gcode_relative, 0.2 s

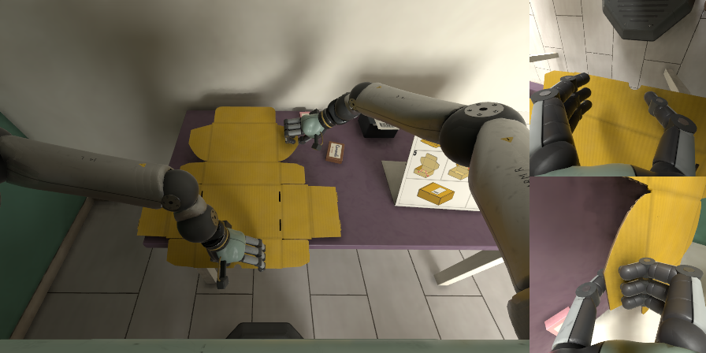R 740 -84 71, 15 67 -73, -13 74 65, 0, tips 0 0 145, 23 11 108, 0 12 108, -23 11 109. L 343 58 17, 0 -31 -95, 1 95 -31, 79, tips 0 49 145, 23 -48 146, 0 -47 146, -23 -48 146. Base. Head 0 52. Camera 131 0 657, 61 0 -79, 0 -100 0

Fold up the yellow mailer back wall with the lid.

T1 G91 G1 X-0.8 Y2.3 Z0.1
T2 G91 G1 X0.0 Y0.0 Z0.0 A0.0 B0.0 C0.0 S80.1
